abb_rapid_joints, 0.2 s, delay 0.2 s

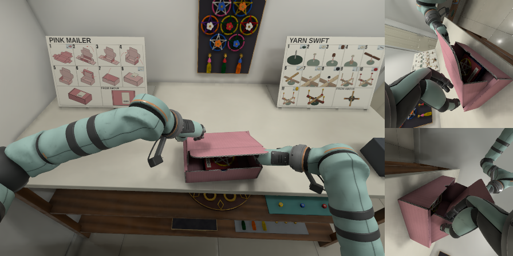R joints 19 23 6 122 87 -88 -65, 502 -191 883, 79 11 -61, -10 99 5, 1, tips 11 27 104, 18 38 104, 4 44 101. L joints 71 41 -53 113 72 -80 20, 517 9 926, 45 12 -89, -24 97 1, 26, tips 12 -20 104, 17 -59 105, 4 -59 105. Torso joints 197. Base. Head 0 35. Camera 176 -1 1318, 70 0 -72, 0 -100 0
T_ROB_R: MoveAbsJ [18.6,22.8,6.1,122.5,86.6,-88.4,-64.9], vmax, fine, tool0;
T_ROB_R: g_MoveTo 1.1;
T_ROB_R: Set_thumb [10.7,27.4,103.6];
T_ROB_R: Set_index [17.9,38.5,104.1];
T_ROB_R: Set_middle [4.1,43.7,101.4];
T_ROB_L: MoveAbsJ [71.3,41.3,-52.9,113.5,72.5,-80.5,19.7], vmax, fine, tool0;
T_ROB_L: g_MoveTo 26.1;
T_ROB_L: Set_thumb [12.2,-20.1,104.3];
T_ROB_L: Set_index [17.4,-59.0,105.3];
T_ROB_L: Set_middle [3.6,-58.5,105.1];
Set_torso [197.1];
Set_base [0.0,0.0,0.0];
Set_head [0.0,35.2];

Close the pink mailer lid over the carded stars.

T_ROB_R: MoveAbsJ [18.9,23.1,6.0,121.9,87.1,-88.8,-64.9], vmax, fine, tool0;
T_ROB_R: g_MoveTo 12.1;
T_ROB_R: Set_thumb [11.6,21.0,103.7];
T_ROB_R: Set_index [17.8,47.5,104.2];
T_ROB_R: Set_middle [4.1,52.1,102.3];
T_ROB_L: MoveAbsJ [71.1,41.4,-52.9,113.7,72.3,-80.4,19.7], vmax, fine, tool0;
T_ROB_L: g_MoveTo 26.0;
T_ROB_L: Set_thumb [12.4,-20.2,104.3];
T_ROB_L: Set_index [17.5,-59.3,105.3];
T_ROB_L: Set_middle [3.6,-59.3,104.7];
